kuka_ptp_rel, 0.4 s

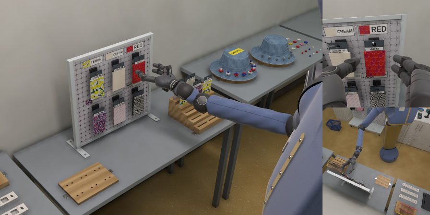R joints -4 43 5 95 17 -21 137, 831 -802 1124, 89 -46 -2, -46 -88 -12, 88, tips 0 -56 177, 15 55 178, -15 54 178. Torso joints 915. Base. Camera 221 834 2076, 26 -79 -56, -94 -34 5

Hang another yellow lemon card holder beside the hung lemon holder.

PTP_REL {A1 -11.05, A2 1.09, A3 6.41, A4 3.24, A5 -0.67, A6 2.48, A7 4.04}
GRIP(84.0)
SET_thumb({thumb_x 0.0, thumb_y 2.0, thumb_z 0.0})
SET_index({index_x 0.0, index_y -2.4, index_z 0.0})
SET_middle({middle_x 0.0, middle_y -0.6, middle_z 0.0})
SET_torso({t1 -0.8})
